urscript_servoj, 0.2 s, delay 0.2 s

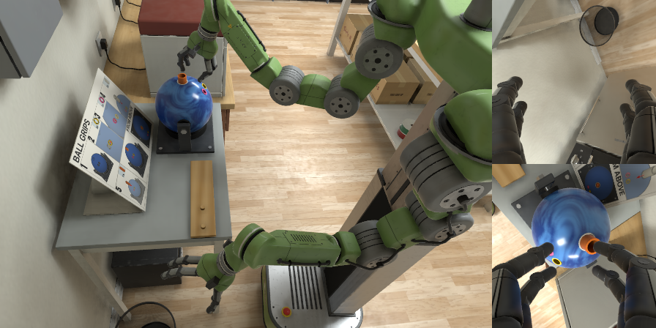R joints 22 15 56 64 113 156 113, 580 -398 289, 30 -12 -95, 88 -36 32, 50, tips 18 -33 147, 18 33 147, -18 33 147, -18 -33 147. L joints 8 -28 49 88 154 88 124, 539 259 91, 57 8 -82, -77 41 -49, 126, tips 18 74 147, 18 -74 147, -18 -74 147, -18 74 147. Torso joints 818. Camera 475 542 933, -8 -64 -77, -100 2 9
servoj([0.3796, 0.2534, 0.9821, 1.1147, 1.9679, 2.7236, 1.9782]) # right
rq_move(154) # right
set_thumb([0.018, -0.033, 0.147]) # right
set_index([0.018, 0.033, 0.147]) # right
set_middle([-0.018, 0.033, 0.147]) # right
set_ring([-0.018, -0.033, 0.147]) # right
servoj([0.1351, -0.4850, 0.8586, 1.5310, 2.6923, 1.5386, 2.1593]) # left
rq_move(0) # left
set_thumb([0.018, 0.074, 0.147]) # left
set_index([0.018, -0.074, 0.147]) # left
set_middle([-0.018, -0.074, 0.147]) # left
set_ring([-0.018, 0.074, 0.147]) # left
set_torso([0.818])

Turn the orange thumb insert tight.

servoj([0.3727, -0.1155, 0.9884, 1.6482, 2.1608, 2.4803, 2.1804]) # right
set_thumb([0.019, -0.033, 0.147]) # right
set_ring([-0.018, -0.033, 0.146]) # right
servoj([0.1336, -0.4956, 0.8927, 1.5002, 2.6941, 1.5316, 2.1633]) # left
set_torso([0.816])
